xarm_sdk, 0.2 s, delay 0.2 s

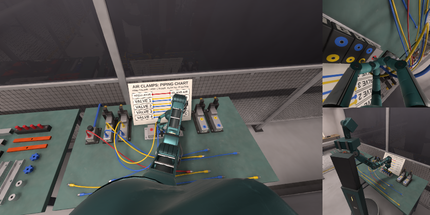R 437 -268 111, 24 60 -76, 24 73 64, 0, tips 0 1 147, 10 6 150, -10 6 151. Base. Head -34 51. Camera 94 -44 809, 52 -35 -78, -56 -83 0
arm.set_servo_cartesian([437.2, -268.3, 110.9, 139.8, 1.6, 160.3])
arm.set_gripper_position(0)
arm.move_thumb(0.0, 1.1, 147.1)
arm.move_index(10.3, 5.9, 150.3)
arm.move_middle(-10.1, 5.8, 150.6)
base.move(0.0, 0.0, 0.0)
head.move(-34.0, 50.9)

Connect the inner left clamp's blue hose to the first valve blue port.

arm.set_servo_cartesian([436.5, -267.8, 106.0, 139.8, 0.7, 160.3])
arm.set_gripper_position(195)
arm.move_thumb(0.0, 21.6, 129.7)
arm.move_index(-23.1, -13.2, 119.2)
arm.move_middle(24.1, -13.3, 119.4)
